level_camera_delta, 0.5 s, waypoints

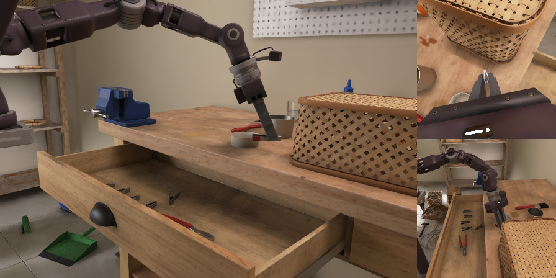R 160 183 839, 42 91 -3, -7 0 -100, 14. Camera 1118, 0 23 97, 100 -2 0

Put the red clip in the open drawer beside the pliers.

R395503440500460501486
